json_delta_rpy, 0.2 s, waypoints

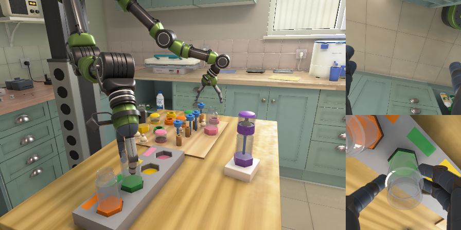R 507 -638 964, -1 3 -100, -59 80 3, 40, tips 0 -29 145, 12 28 146, -12 28 147. L 601 220 895, 0 0 -100, -100 0 0, 126, tips 0 75 145, 12 -74 147, -12 -74 147. Base. Camera 748 -1087 1262, -26 91 -33, 96 26 -2

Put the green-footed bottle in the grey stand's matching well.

{"right": {"position": {"x": 0.2, "y": 0.2, "z": -5.4}, "grip": 0.20, "thumb": {"thumb_x": 0.0, "thumb_y": 11.9, "thumb_z": -3.0}, "index": {"index_x": 0.0, "index_y": -9.8, "index_z": -2.0}, "middle": {"middle_x": 0.0, "middle_y": -10.7, "middle_z": -2.2}}, "left": {"position": {"x": 0.0, "y": 0.2, "z": 0.0}, "rotation": {"roll": -0.1, "pitch": 0.0, "yaw": 0.0}}, "base": {"forward": 0.1, "left": 0.0, "turn_left": 0.0}}
